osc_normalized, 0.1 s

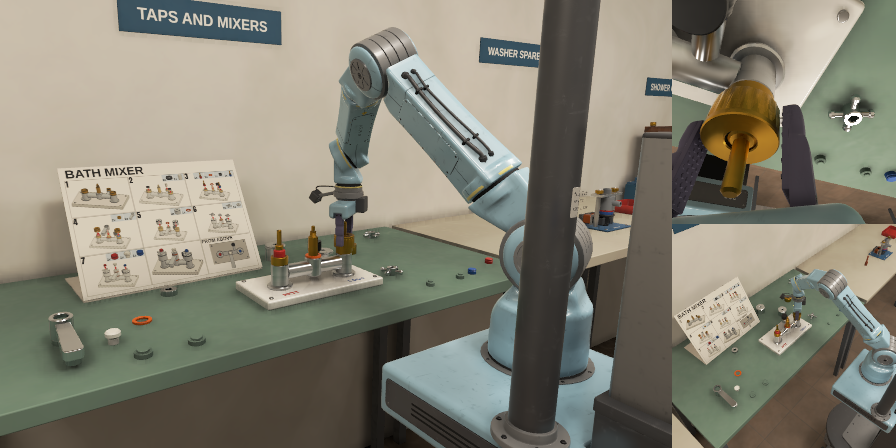R 592 -21 108, 0 0 -100, 59 -81 0, 54. Base. Camera -388 697 397, 80 -56 -21, -57 -82 1

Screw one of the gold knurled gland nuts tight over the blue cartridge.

[0.016, 0.030, 0.000, -0.001, -0.001, 0.334, -0.51, 0.000, 0.000, 0.000]
